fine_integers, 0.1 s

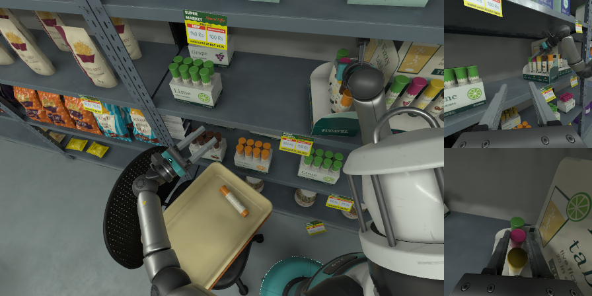R 499 -376 1066, 69 -54 -49, -62 -79 0, 33. L 528 84 1000, 22 -97 9, -97 -22 -1, 47. Camera 105 174 1600, 51 -15 -85, -46 -88 -11
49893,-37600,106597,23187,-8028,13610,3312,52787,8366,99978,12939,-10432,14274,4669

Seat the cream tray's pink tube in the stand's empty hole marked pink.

49896,-37591,106583,23169,-8015,13639,4412,52791,8366,99982,12939,-10433,14274,4669
